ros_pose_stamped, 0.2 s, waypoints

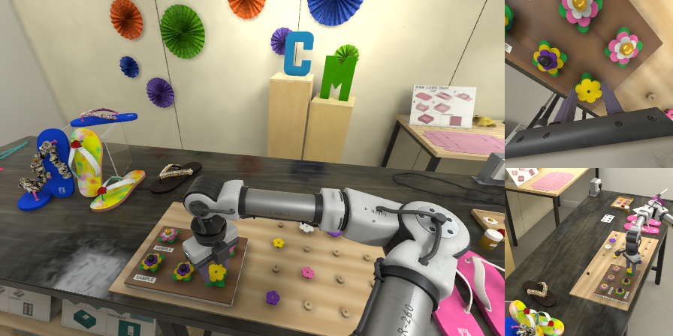R 534 223 65, 0 0 -100, 87 -49 0, 43. Base. Camera 254 30 555, 80 29 -53, 34 -94 0
pose: {position: {x: 0.5342, y: 0.2232, z: 0.0651}, orientation: {x: 0.862, y: 0.507, z: -0.002, w: 0.000}}
gripper: {position: 0.0430}
base: {forward: 0.0000, left: 0.0000, turn_left: 0.000}

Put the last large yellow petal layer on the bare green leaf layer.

pose: {position: {x: 0.5340, y: 0.2232, z: 0.0516}, orientation: {x: 0.862, y: 0.507, z: -0.002, w: 0.000}}
gripper: {position: 0.0352}
base: {forward: -0.0001, left: -0.0001, turn_left: 0.000}
